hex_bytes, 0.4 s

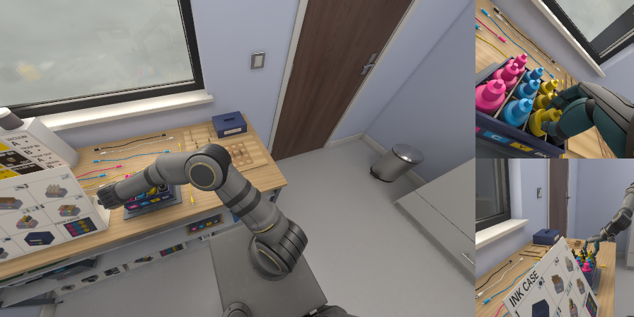R -373 590 326, -2 99 10, -7 -10 99, 15, tips 12 25 104, 20 52 105, 5 53 105. Base. Camera 711, 0 78 63, 100 0 0

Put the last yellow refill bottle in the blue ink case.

7FE7FD84C800800800FF97FE7EC803800800800800800800800800800
